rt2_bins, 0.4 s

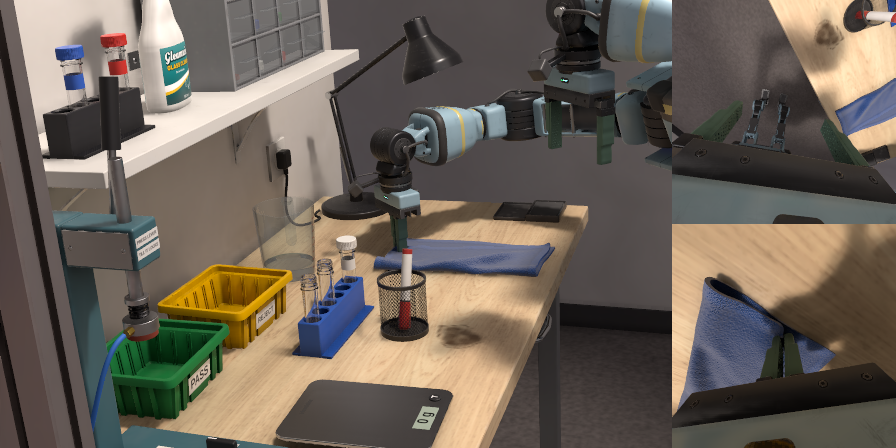R 491 -545 20, 0 1 -100, 3 -100 -1, 4. L 431 -30 315, 0 0 -100, 0 -100 0, 110. Camera 1311 1152 702, -35 -88 -32, -91 40 -8

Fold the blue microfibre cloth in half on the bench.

0 125 125 139 128 128 129 241 128 128 128 128 128 128 0
